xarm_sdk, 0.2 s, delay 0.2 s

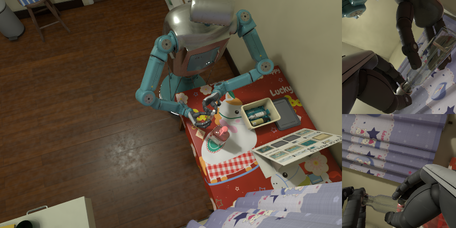R 516 -134 894, 36 74 57, 91 -42 -3, 25, tips 15 26 124, 21 65 125, 4 66 125. L 510 -120 962, 89 -23 40, 32 94 -16, 17, tips 15 -31 125, 21 -64 125, 4 -61 124. Base. Camera 834 -537 2061, -34 17 -93, 39 92 3
right.set_servo_cartesian([515.6, -133.6, 894.5, -3.0, -55.4, -112.4])
right.set_gripper_position(224)
right.move_thumb(14.8, 25.5, 124.1)
right.move_index(20.7, 65.3, 125.5)
right.move_middle(4.3, 66.3, 125.4)
left.set_servo_cartesian([509.5, -120.3, 962.1, -21.3, 64.5, -38.1])
left.set_gripper_position(146)
left.move_thumb(14.6, -30.8, 124.6)
left.move_index(20.5, -63.8, 125.4)
left.move_middle(3.5, -60.8, 124.4)
base.move(0.0, 0.0, 0.0)

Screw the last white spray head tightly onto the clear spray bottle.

right.set_gripper_position(91)
right.move_thumb(16.7, 39.5, 120.9)
right.move_index(20.2, 55.4, 122.6)
right.move_middle(4.6, 64.2, 124.8)
left.set_servo_cartesian([509.9, -121.6, 955.6, -21.3, 64.6, -38.1])
left.set_gripper_position(15)
left.move_thumb(15.1, -48.8, 118.6)
left.move_index(20.7, -52.7, 122.1)
left.move_middle(4.1, -53.7, 121.4)
base.move(-0.1, -0.1, 0.0)
